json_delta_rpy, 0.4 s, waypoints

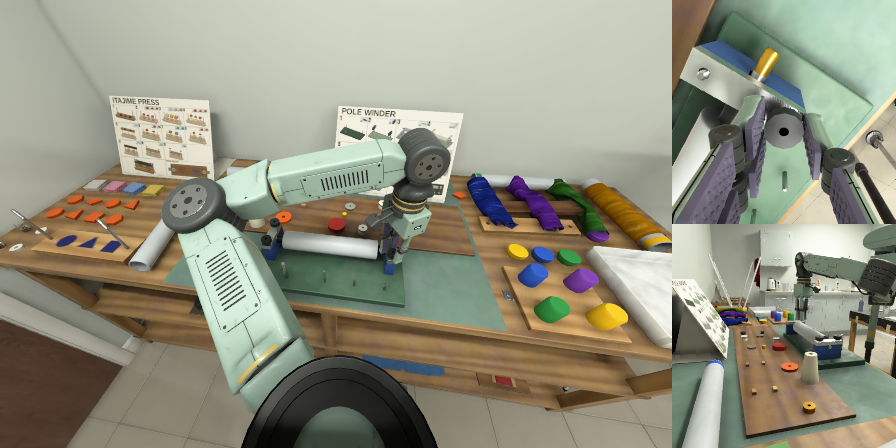R 573 -124 107, 0 0 -100, -90 -44 0, 26. Base. Head 2 45. Camera 237 3 530, 71 2 -71, 3 -100 0

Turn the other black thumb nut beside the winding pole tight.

{"arm": {"rotation": {"roll": 0.0, "pitch": 0.0, "yaw": -3.5}, "grip": 0.30}, "base": {"forward": 0.0, "left": 0.2, "turn_left": 0.0}}
